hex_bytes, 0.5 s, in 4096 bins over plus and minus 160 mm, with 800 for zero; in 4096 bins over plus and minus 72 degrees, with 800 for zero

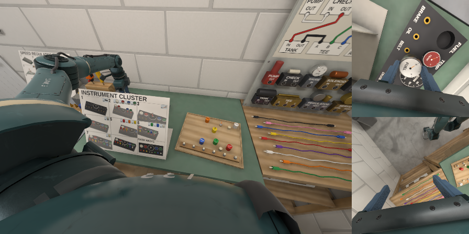R 553 130 -81, 0 100 0, -86 0 52, 110. L -311 460 615, 0 100 0, -4 0 100, 54. Base. Head 31 47. Camera 575, 0 73 68, 100 0 0

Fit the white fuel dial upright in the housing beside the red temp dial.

80080080080080080000080080080080080080098D679B8879A800800
